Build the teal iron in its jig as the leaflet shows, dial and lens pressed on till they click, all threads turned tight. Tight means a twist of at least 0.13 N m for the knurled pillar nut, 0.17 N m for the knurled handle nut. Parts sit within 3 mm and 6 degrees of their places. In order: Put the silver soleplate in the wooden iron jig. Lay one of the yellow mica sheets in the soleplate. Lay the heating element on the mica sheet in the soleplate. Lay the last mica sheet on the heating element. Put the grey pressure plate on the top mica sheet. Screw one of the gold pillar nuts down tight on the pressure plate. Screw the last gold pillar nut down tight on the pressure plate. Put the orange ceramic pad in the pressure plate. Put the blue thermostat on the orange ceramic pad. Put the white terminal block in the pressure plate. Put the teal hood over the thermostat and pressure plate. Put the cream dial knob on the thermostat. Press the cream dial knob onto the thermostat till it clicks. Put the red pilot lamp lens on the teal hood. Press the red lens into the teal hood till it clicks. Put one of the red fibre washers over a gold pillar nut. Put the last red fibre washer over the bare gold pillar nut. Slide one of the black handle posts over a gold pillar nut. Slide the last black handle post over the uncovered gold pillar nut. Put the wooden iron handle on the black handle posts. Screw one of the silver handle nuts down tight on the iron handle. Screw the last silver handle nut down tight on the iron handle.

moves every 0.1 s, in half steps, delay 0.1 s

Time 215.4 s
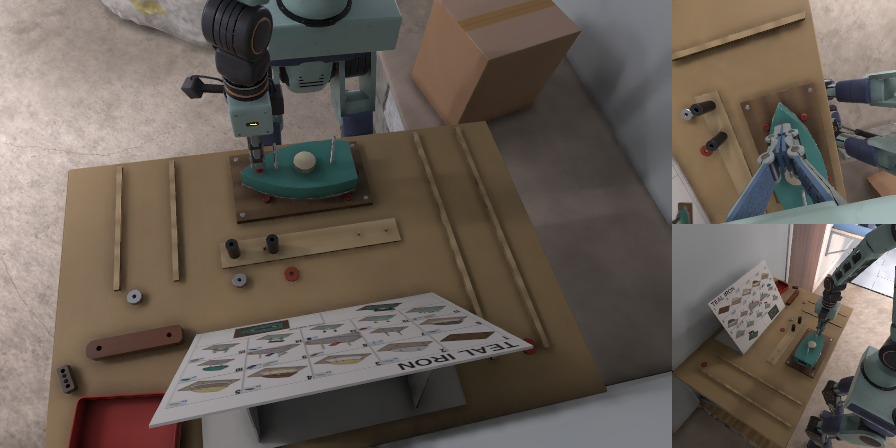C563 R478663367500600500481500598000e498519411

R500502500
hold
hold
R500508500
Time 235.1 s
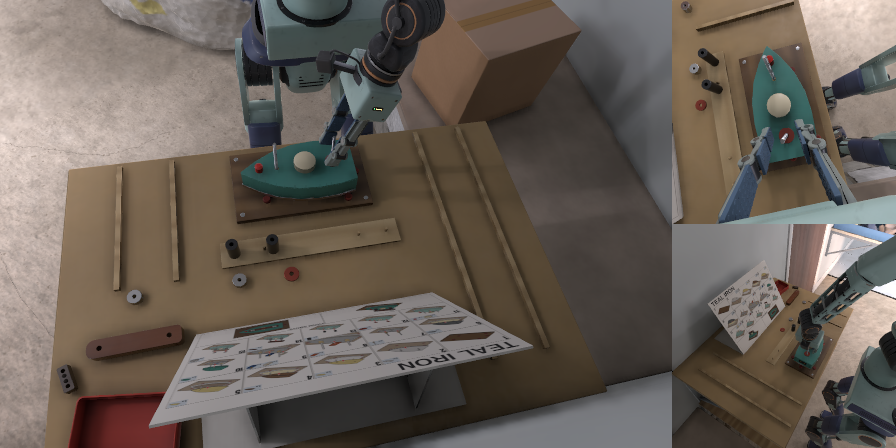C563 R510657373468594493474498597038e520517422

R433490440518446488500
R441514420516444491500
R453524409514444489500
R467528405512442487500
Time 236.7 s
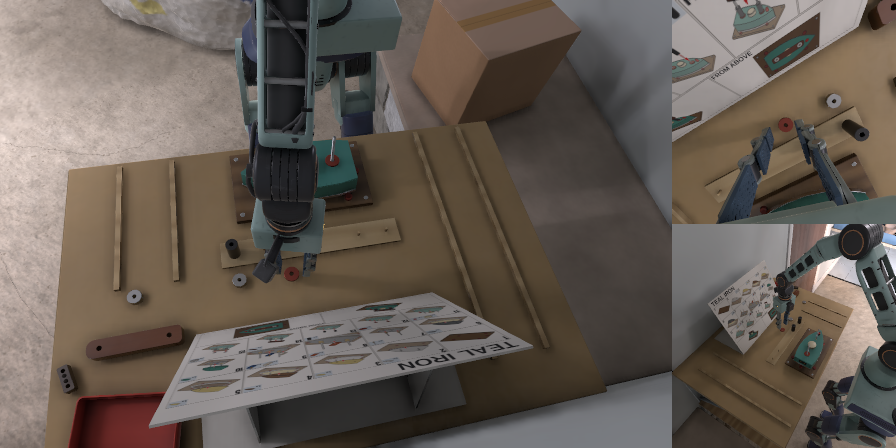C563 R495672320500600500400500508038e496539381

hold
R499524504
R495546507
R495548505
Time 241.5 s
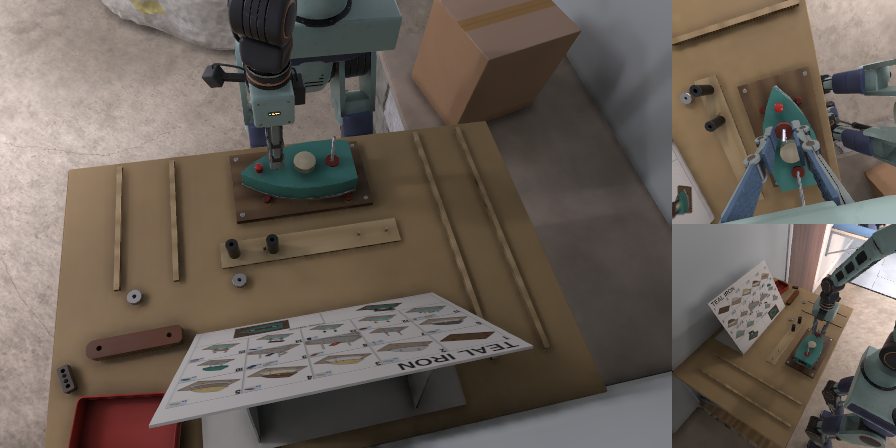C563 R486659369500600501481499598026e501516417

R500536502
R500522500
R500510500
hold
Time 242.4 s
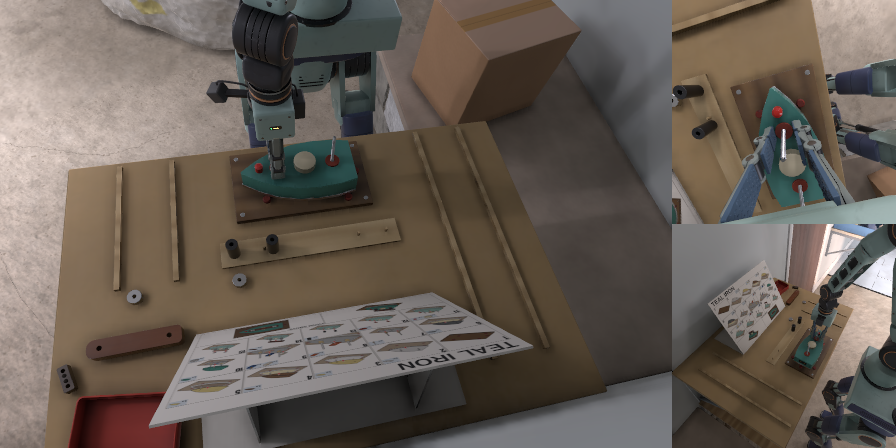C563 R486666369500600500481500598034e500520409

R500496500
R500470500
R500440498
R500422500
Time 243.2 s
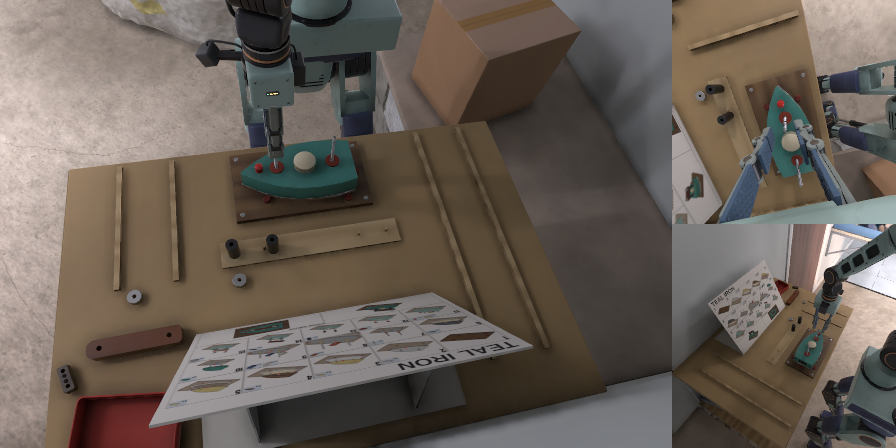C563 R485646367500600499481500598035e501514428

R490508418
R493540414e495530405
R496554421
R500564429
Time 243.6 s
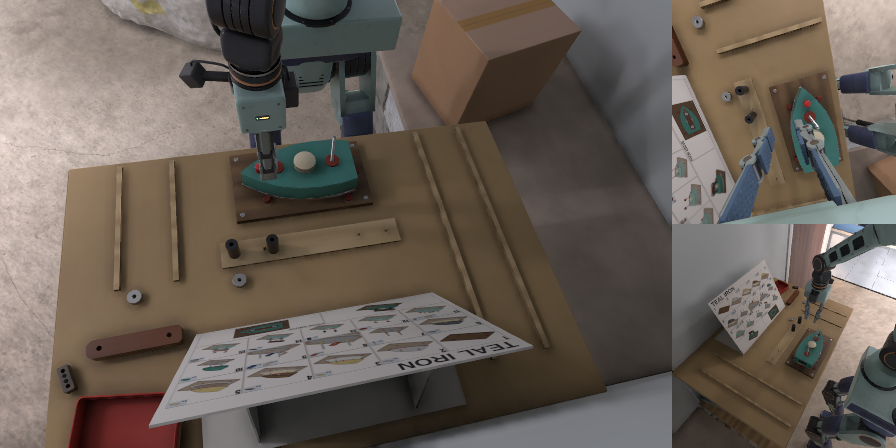C563 R483645352500600501481499598035e501517415

R505568432
R507568435
R509564445
R506544468
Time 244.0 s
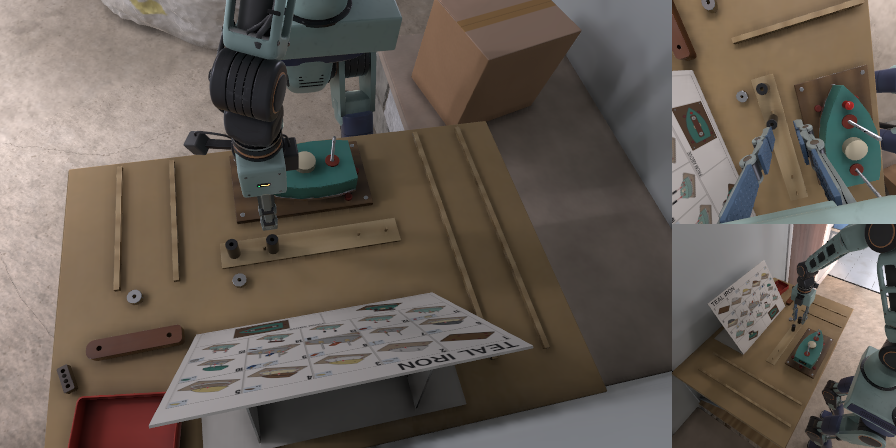C563 R484659337500600501481499598035e501527396

R502520491
R500506500498502498500
hold
hold
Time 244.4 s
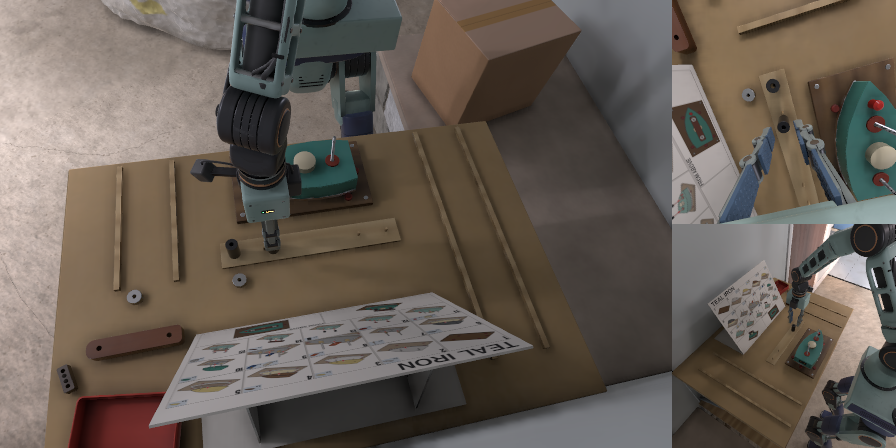C563 R485665333500600500482500598035e501531390

hold
R502522500
R502544500
R502544500
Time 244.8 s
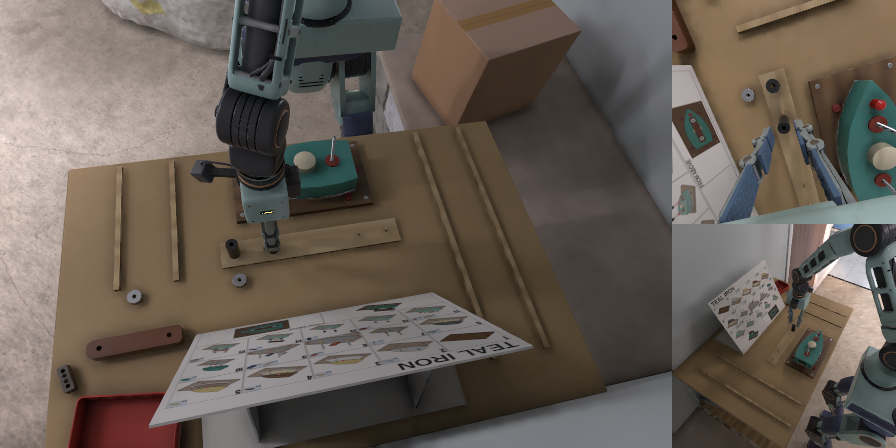C563 R485667333500600500482500598035e500532389

R500528500
R500512500
hold
R500500500
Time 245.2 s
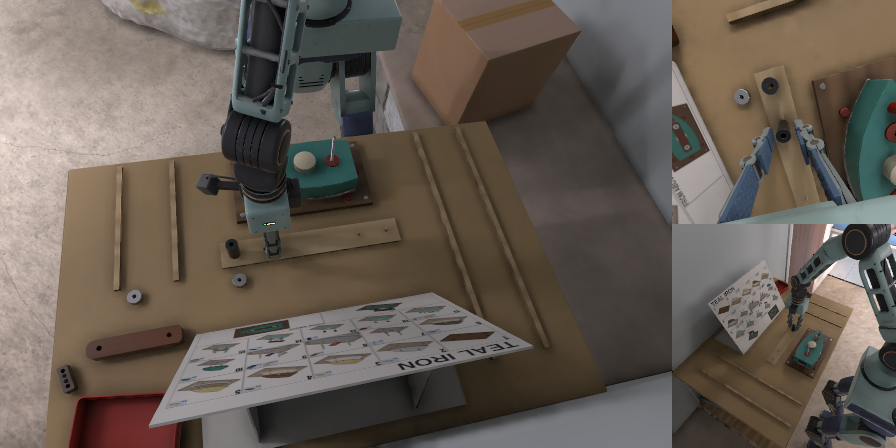C563 R485674332500600500482500598035e500535385

hold
R500500500500498500478
hold
hold
hold
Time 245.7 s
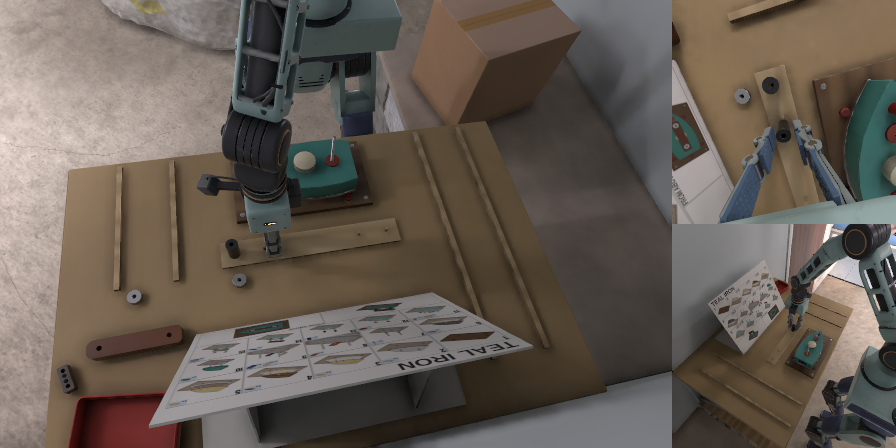C563 R485674333500600500481500598026e500535385

hold
hold
R500498500
R500482500500500500490
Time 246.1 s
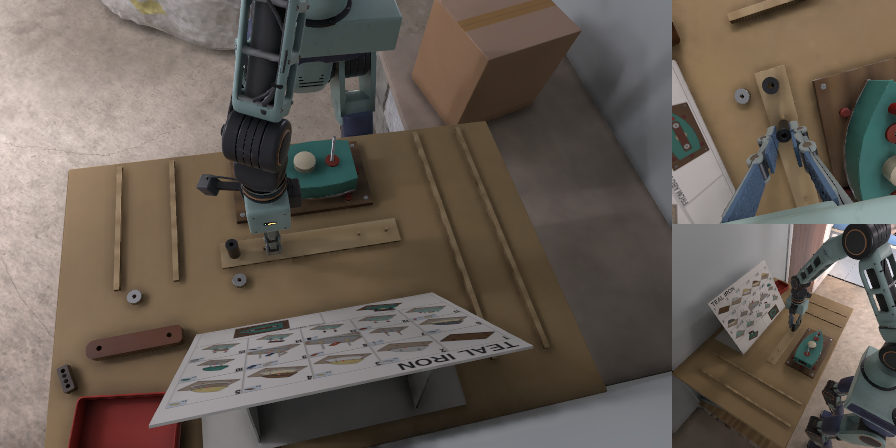C563 R485674333500600500481500598020e500535385

R499464506
R500452533
R502444561
R510440571
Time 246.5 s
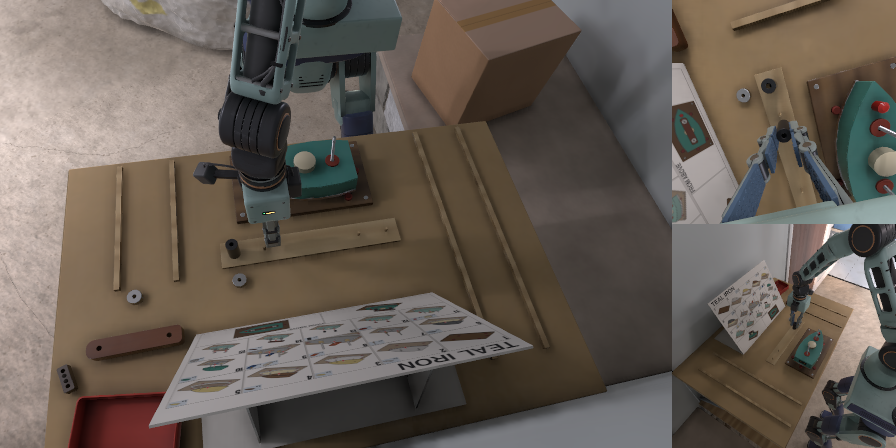C563 R485667335500600500481500598020e500531391

R521438573
R532438569
R540440565
R545444562
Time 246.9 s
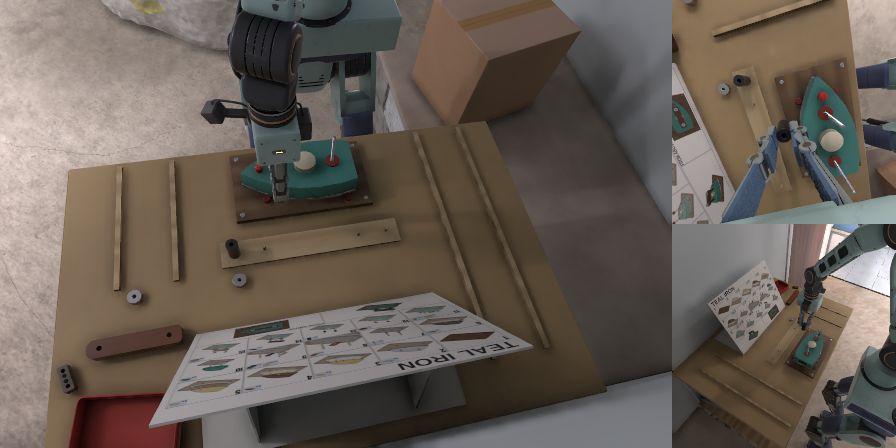C563 R490653351500600499481501598020e503519410

R553448561
R559450558
R562456555
R563474551
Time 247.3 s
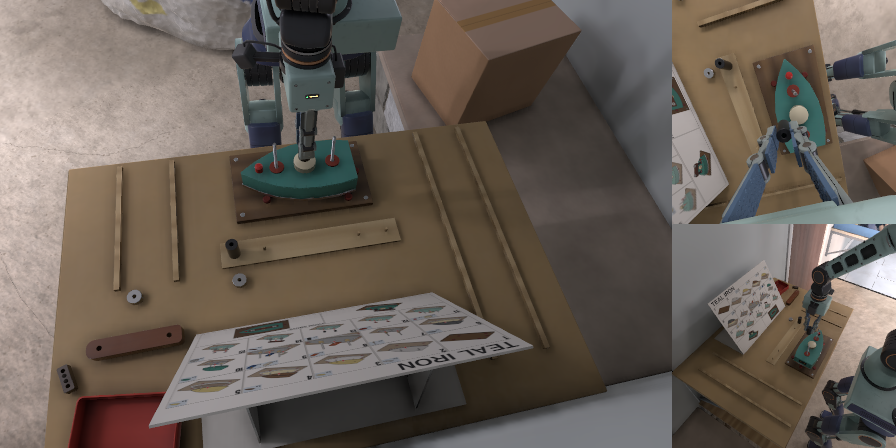C563 R501642365500600499481501598020e503513431

R560492543
R538504525
R511508506502500498500
R500508498
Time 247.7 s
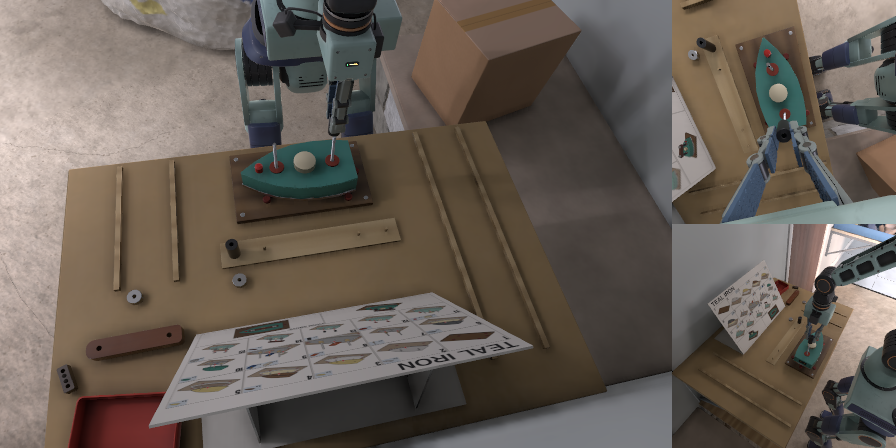C563 R512639374499600500481500598020e502512440

hold
R500500500
hold
hold
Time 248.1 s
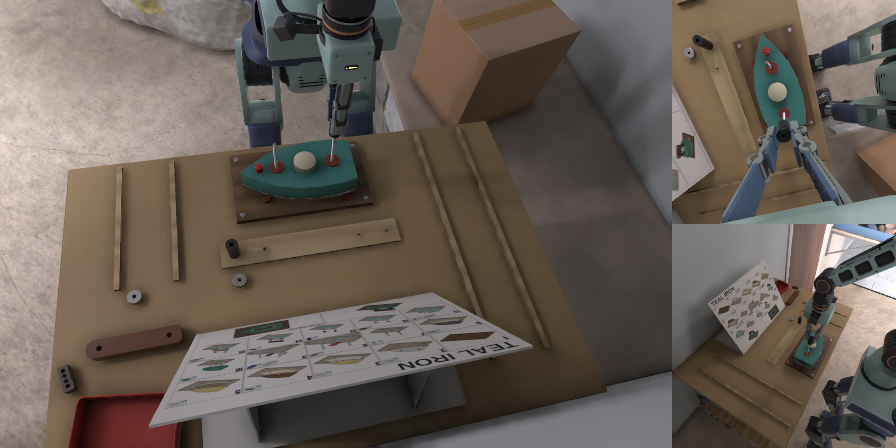C563 R512640374501600500481500598020e503512439

R500506500
R500512500
R500514500
R500514500
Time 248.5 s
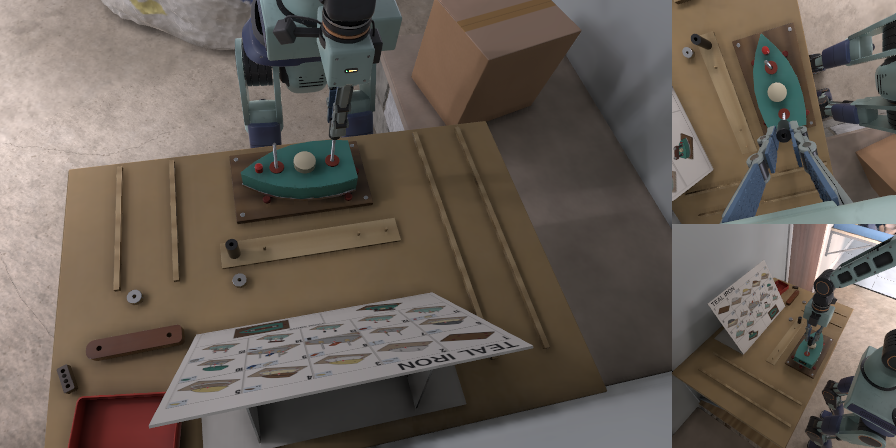C563 R512641374501600500481500598020e503512438

R500522500
R500534502
R500544500
R500548500
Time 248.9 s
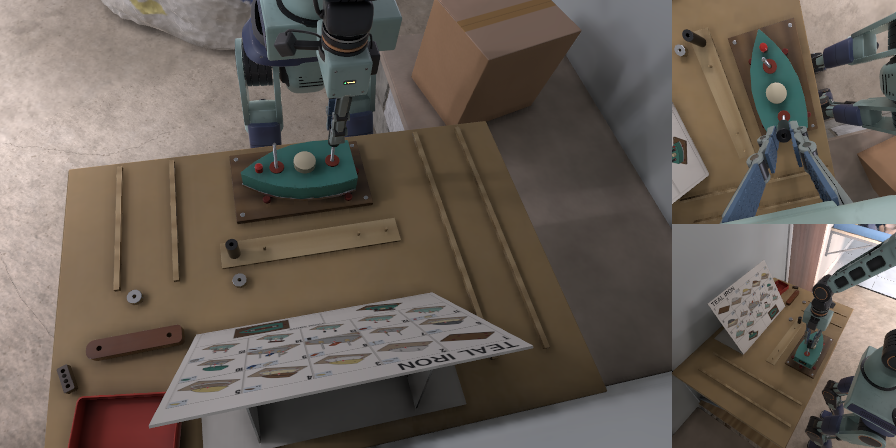C563 R512647374501600500481500598020e504513434

R500548500
R500546500
R500536502
R500522500
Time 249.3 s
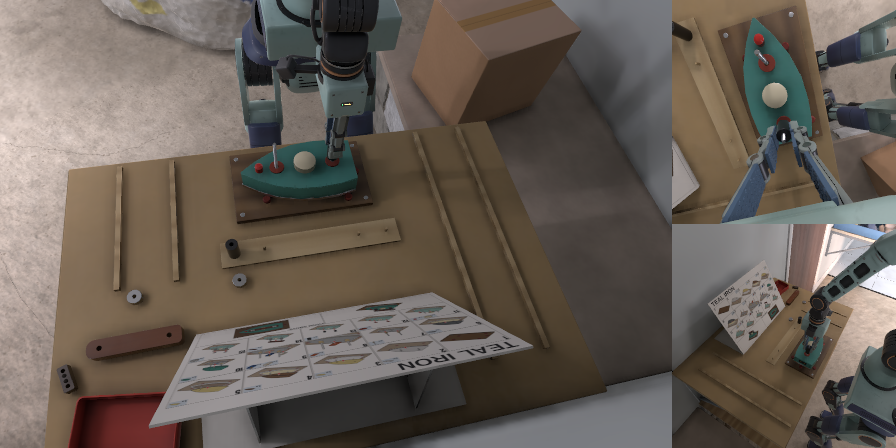C563 R512658374501600501481499598020e507515423

R500510500
hold
hold
R500500500500500500511
hold
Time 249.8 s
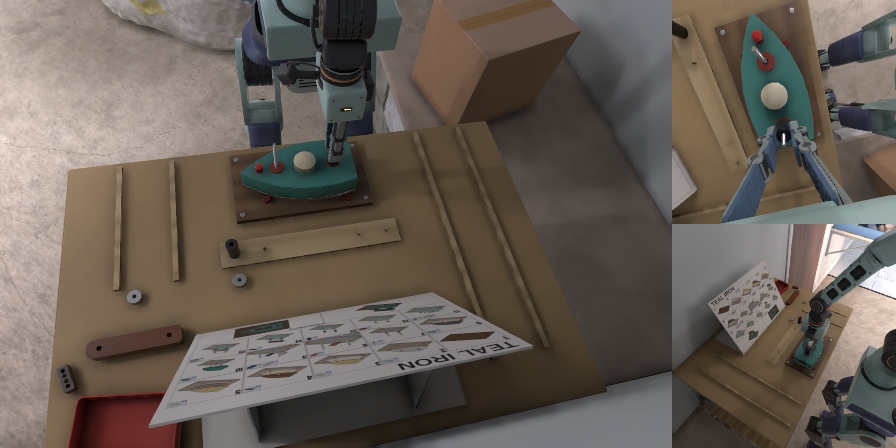C563 R512660374501600500481500598020e508516420

hold
hold
R500484500
R500454500
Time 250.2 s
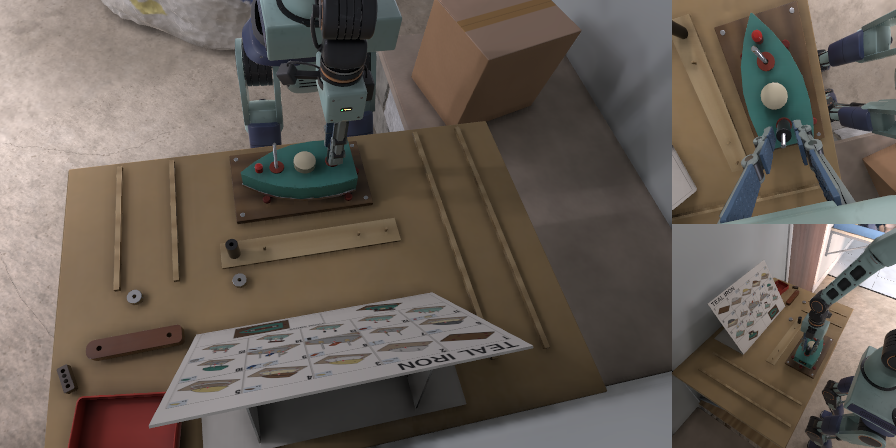C563 R512660374501600500481500598031e508516420

R500428500
R500418500
R485432485502500500504
R456458456
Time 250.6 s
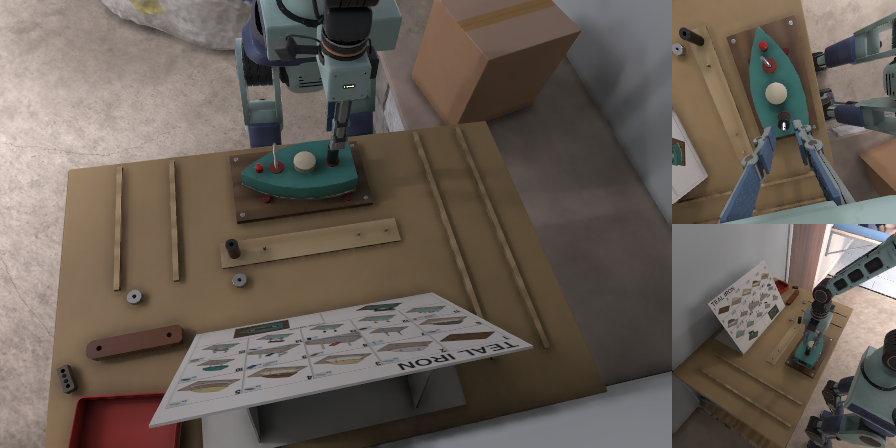C563 R512646374501600500481500598031e504513434

R434488434500500502500
R426510425
R426524427
R426530427
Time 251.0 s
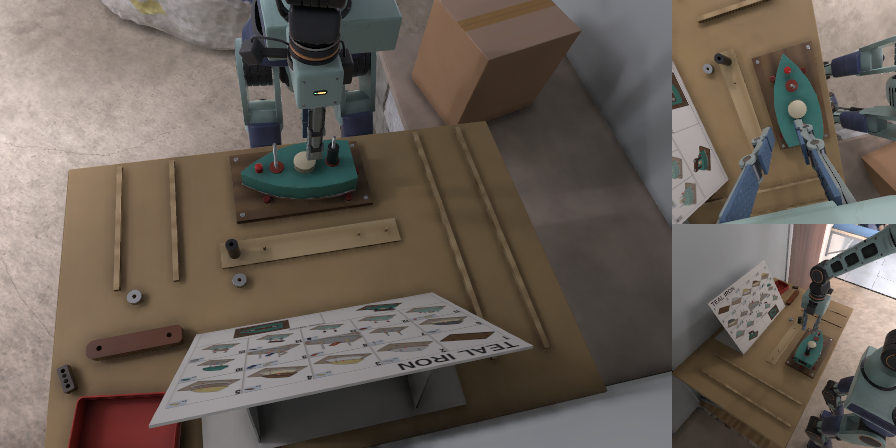C563 R500642361500600500481500598035e504514427

R426536427
R427538429
R427542429
R431546432
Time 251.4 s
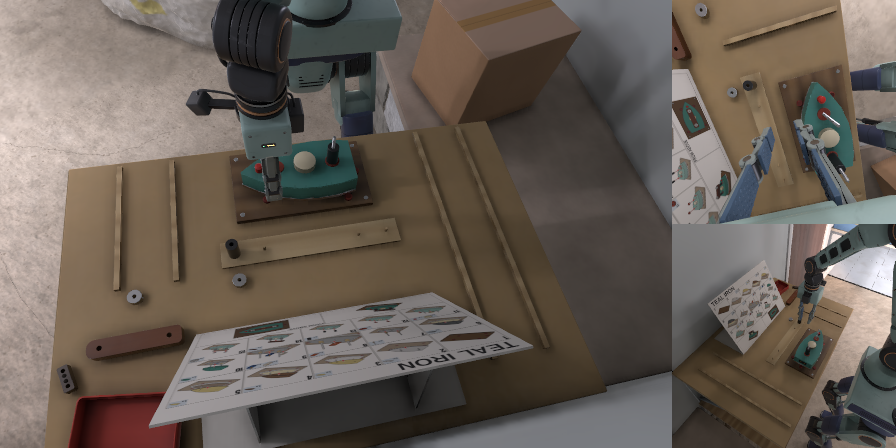C563 R484649345500600501481499598035e501521407

R439554439
R444562446
R462554461
R484532483
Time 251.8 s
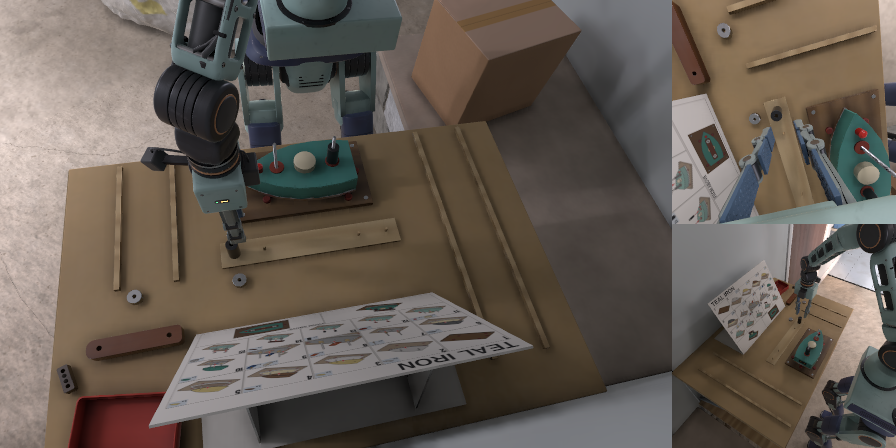C563 R470661332500600501481499598035e495532390

R500512498
hold
hold
hold
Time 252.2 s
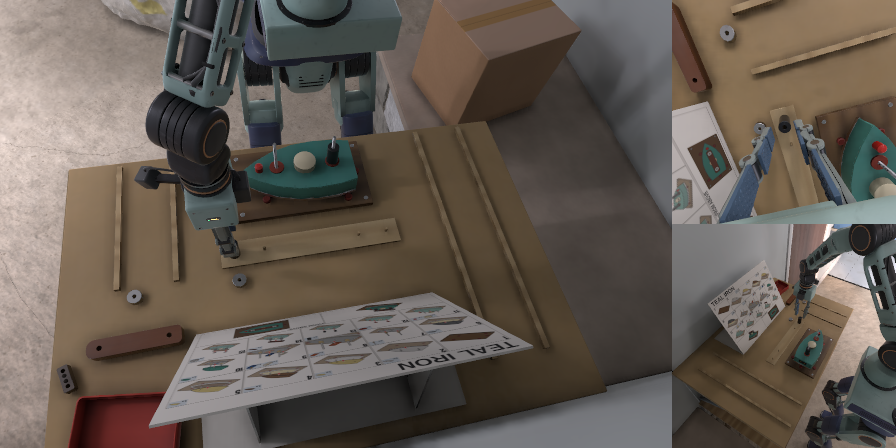C563 R468665329500600500481500598035e494534387

R500524502
R500546502
R500544502
R500528502
